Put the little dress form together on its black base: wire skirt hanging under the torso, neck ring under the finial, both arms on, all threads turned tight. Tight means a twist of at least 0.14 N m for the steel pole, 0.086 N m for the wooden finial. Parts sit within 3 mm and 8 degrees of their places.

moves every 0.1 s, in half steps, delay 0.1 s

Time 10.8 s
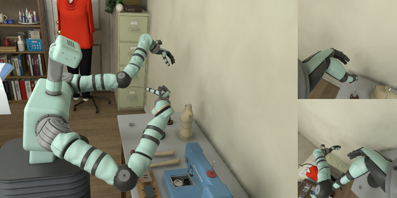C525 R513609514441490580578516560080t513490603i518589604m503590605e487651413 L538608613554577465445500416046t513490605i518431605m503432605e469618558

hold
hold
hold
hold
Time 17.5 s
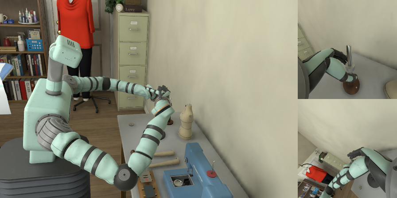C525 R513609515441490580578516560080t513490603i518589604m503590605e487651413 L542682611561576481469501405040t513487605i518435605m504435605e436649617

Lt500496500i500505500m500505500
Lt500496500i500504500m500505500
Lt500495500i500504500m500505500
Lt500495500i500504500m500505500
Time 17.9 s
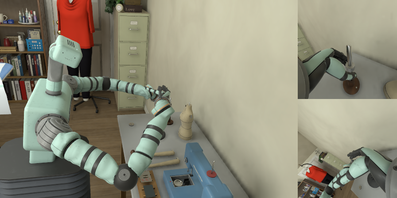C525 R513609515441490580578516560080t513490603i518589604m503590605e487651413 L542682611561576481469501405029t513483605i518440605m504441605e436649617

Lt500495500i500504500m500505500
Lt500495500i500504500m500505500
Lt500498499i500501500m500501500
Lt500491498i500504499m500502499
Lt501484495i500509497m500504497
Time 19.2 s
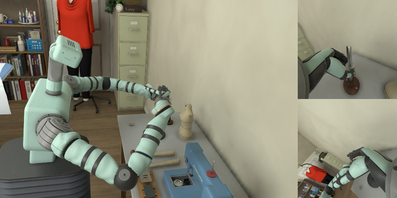C525 R514609515441490580578516560080t513493604i518585605m503586605e487651413 L542680611561576481469501405019t513477604i517445605m504446605e435648617

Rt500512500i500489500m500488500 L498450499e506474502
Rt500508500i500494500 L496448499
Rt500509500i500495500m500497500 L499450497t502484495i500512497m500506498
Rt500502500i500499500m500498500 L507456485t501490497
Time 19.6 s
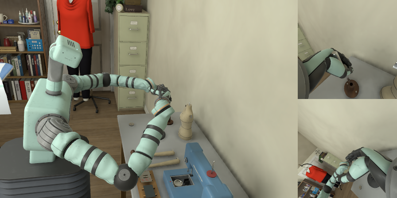C525 R513609515441490580578516560054t513506605i518573606m503573605e487651413 L542670611562576481469501405000t514464601i517454602m504451604e436643618

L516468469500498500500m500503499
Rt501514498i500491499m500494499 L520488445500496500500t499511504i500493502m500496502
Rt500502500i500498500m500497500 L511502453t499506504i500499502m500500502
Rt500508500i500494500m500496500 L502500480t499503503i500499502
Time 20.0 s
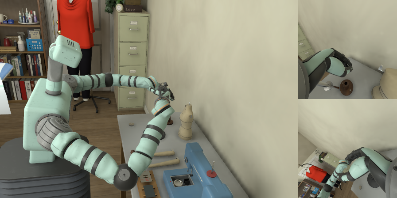C525 R513609515441490580578516560041t513514604i518567605m504569605e487651413 L546665603562576482471500404002t513466603i518451604m504452604e441641615

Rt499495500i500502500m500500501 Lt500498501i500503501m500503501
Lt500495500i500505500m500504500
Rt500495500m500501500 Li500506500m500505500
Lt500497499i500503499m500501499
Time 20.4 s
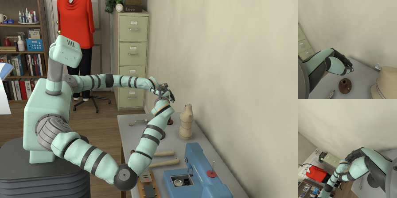C525 R513609515441490580578516560044t512511604i518568605m504568606e487651413 L546666602562576482471501404000t513465605i518454606m504455605e442642614

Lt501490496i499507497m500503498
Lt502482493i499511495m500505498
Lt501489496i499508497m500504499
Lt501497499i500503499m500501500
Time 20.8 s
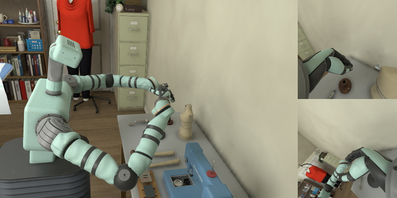C525 R513609515441490580578516560046t513510604i518569605m504569605e487651413 L546666602562576482471501404000t512462604i518456605m504458605e442642614

Lt501499499i500502499
L496498499
L492502498503506505500
L488510498505512510500
L482516498506520513500e490512505
L473522500510528516500e484518510
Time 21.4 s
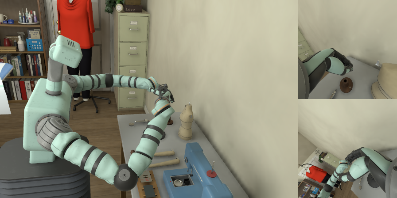C525 R513609514441490580578516560046t513510604i518569605m504569605e487651413 L545667602558579481467501406000t512464604i518456605m504458605e441642614

L466528500512536521500e477516514
L460530500516542522500e474516515
L454530498519550521500e469516517
L448530498519556521500e464516520
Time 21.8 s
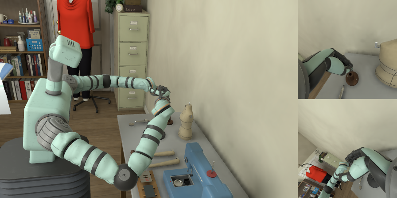C525 R513609515441490580578516560046t513510604i518569605m504569605e487651413 L536675601537590476439504421000t512464604i518456605m504458605e433646619

L444526499521562519500e460516521
L441522500525568514500e456514519
L439518501528572511500e452512520
L436514503530574505500e452510520
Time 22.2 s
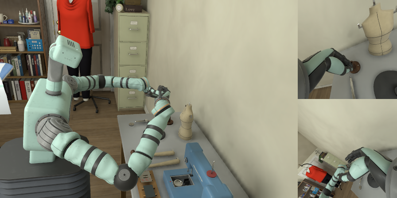C525 R513609515441490580578516560046t513510604i518569605m504569605e487651413 L525681601517596479412505453000t512464604i518456605m504458605e426648623

L436510503532576500500e450508520
L441502502533576494500e448504517
L444498503533574490500e451500514
L447494502534572486500e454496513
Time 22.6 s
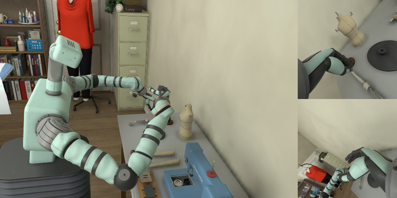C525 R513609515441490580578516560046t513510604i518569605m504569605e487651414 L510684603511599500402510516000t512464604i518456605m504458605e411649628

L451490501535570484500e456494511
L458486499534564479500e462492509
L463484497533558477500
L468482494532554479500
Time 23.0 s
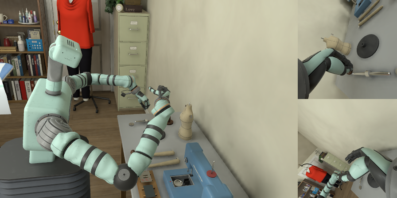C525 R513609515441490580578516560046t513510604i518569605m504569605e487651414 L501682604529594516424512564000t512464604i518456605m504458605e400647630

L475482494530548480500e475490505
L479482493526542479500e475488505
L481484494523534482500e478492503
L485486493518528485500e487492502
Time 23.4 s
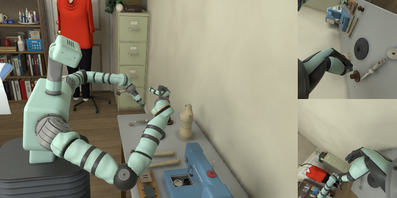C525 R513609515441490580578516560046t513510604i518569605m504569605e487651414 L497678603548585522450506586000t512464604i518456605m504458605e395645631

L489488494514520488500e491494501
L493490496509514492500e496498501
L495494496
L497496497501502498500
